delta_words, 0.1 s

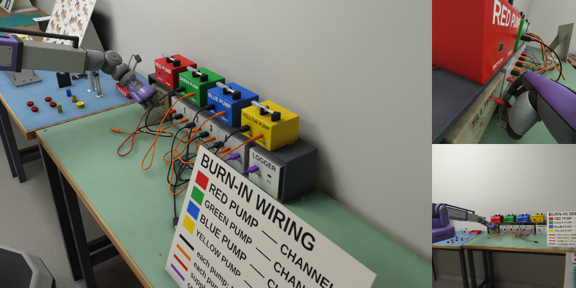R -210 680 1414, 43 87 23, 62 -10 -78, 0, tips 18 37 105, 19 56 103, 7 32 70, -8 29 64, -17 30 56. Base. Camera 1530, 0 51 86, 100 1 0

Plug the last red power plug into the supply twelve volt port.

R right 5 away 4 tipaway 2 cw 1 open 1t504524480i505480484m500500500r500500499l500500500 B500500500
